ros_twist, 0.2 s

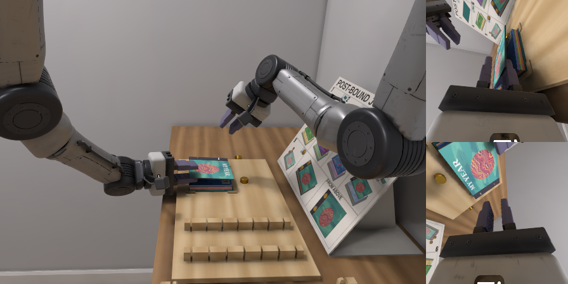R 473 -23 168, 34 54 -77, 0 82 58, 18. L 431 71 57, 26 -96 -6, -9 4 -99, 21. Base. Camera -344 84 452, 92 -8 -38, -7 -100 3

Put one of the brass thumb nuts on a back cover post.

right_twist: {linear: {x: 0.000, y: 0.000, z: 0.000}, angular: {x: 0.00, y: 0.00, z: 0.00}}
right_gripper: {position: 0.018}
left_twist: {linear: {x: -0.040, y: 0.017, z: 0.004}, angular: {x: 0.00, y: 0.00, z: 0.00}}
left_gripper: {position: 0.021}
cmd_vel: {linear: {x: 0.000, y: 0.000}, angular: {z: 0.00}}
